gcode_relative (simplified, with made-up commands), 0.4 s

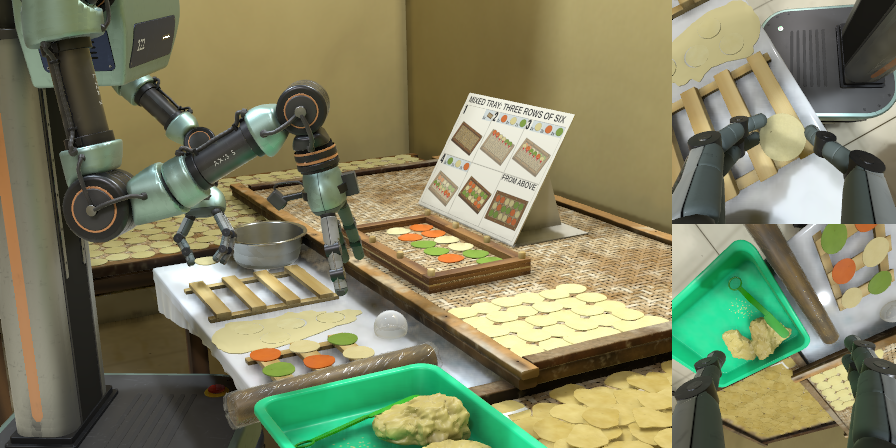R 452 -259 229, 20 0 -98, 0 100 0, 126, tips 0 -75 146, 12 74 147, -12 74 147. L 109 256 82, 8 -49 -87, -99 3 -10, 43, tips 0 31 145, 12 -26 146, -12 -33 147. Base. Camera 599 -1537 653, -12 96 -27, 99 11 -5

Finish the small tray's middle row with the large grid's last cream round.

T2 G91 G1 X80.0 Y-6.1 Z36.0 A0.8 B0.2 C8.3 S28.3
